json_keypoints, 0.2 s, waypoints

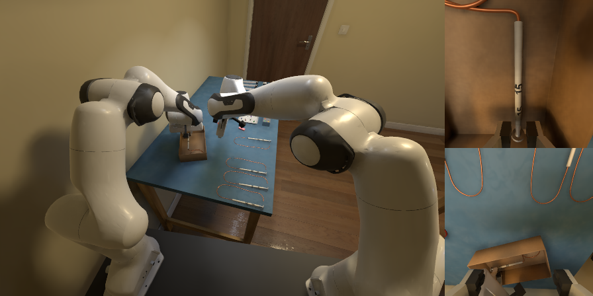R 617 118 971, 1 17 -98, -100 4 0, 80. L 711 351 836, 2 1 -100, -28 96 0, 17. Camera -82 12 1519, 71 11 -69, 15 -99 0
{"right": {"points": [616.2, 97.5, 1089.0, 666.9, 116.6, 970.8, 566.9, 120.3, 970.9]}, "left": {"points": [709.1, 350.1, 955.9, 706.3, 368.5, 836.0, 716.5, 333.2, 835.9]}}

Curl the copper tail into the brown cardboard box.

{"right": {"points": [615.8, 97.3, 1089.1, 666.6, 116.4, 971.0, 566.6, 120.1, 971.0]}, "left": {"points": [710.1, 350.3, 996.9, 706.5, 368.6, 877.0, 716.4, 333.2, 876.9]}}
